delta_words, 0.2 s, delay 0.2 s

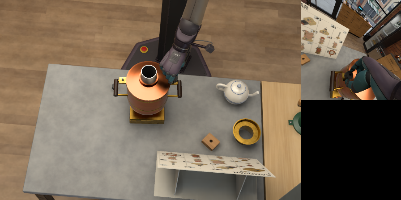R 135 1508 816, 0 100 0, -52 0 -86, 10, tips 16 29 124, 15 65 125, 7 45 64, -10 43 57, -22 42 52. Base. Camera 2571, 3 90 43, 100 -3 0

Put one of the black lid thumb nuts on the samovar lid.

R right 0 open 6t500495500i500504500m500500500r500500500l500500500 B500500500
